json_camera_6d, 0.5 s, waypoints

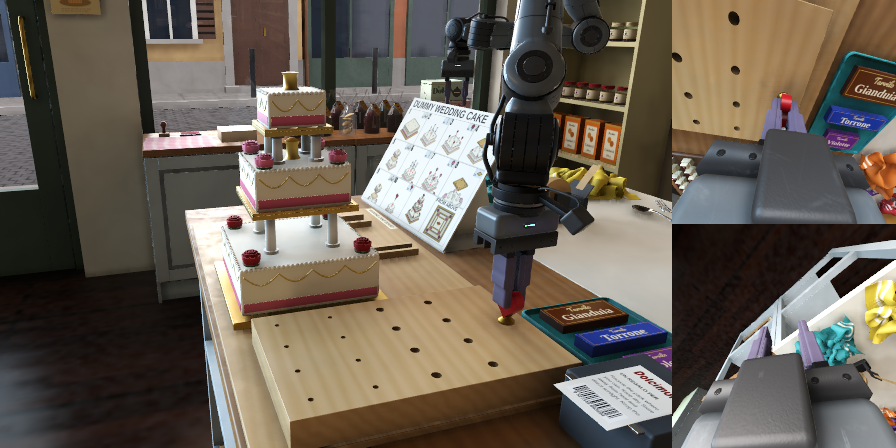R 368 -377 1733, 0 95 31, 97 7 -22, 40. L 233 96 758, 0 95 32, 94 -11 32, 11. Base. Camera 1182, 0 -95 -32
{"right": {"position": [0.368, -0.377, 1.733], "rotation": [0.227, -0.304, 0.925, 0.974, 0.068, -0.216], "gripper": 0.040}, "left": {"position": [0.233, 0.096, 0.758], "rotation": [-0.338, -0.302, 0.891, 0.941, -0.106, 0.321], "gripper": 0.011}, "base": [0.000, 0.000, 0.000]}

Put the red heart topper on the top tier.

{"right": {"position": [0.368, -0.377, 1.733], "rotation": [0.227, -0.304, 0.925, 0.974, 0.068, -0.216], "gripper": 0.040}, "left": {"position": [0.205, -0.013, 0.740], "rotation": [-0.338, -0.301, 0.892, 0.941, -0.105, 0.321], "gripper": 0.000}, "base": [0.000, 0.000, 0.000]}
